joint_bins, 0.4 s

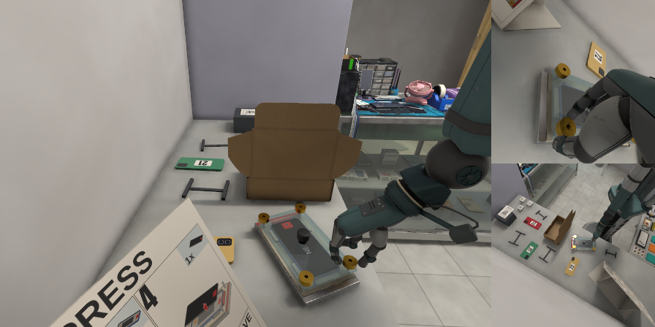R joints -34 33 141 -31 0, 387 241 52, 0 0 -100, 83 56 0, 15, tips 15 26 124, 16 68 125, 7 44 70. Torso joints 722. Base. Camera 292 636 452, 59 -64 -49, -73 -68 1

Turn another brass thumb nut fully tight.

128 128 128 128 128 5 118 136 128 137 120 128 128 128 128 128 128 128 128
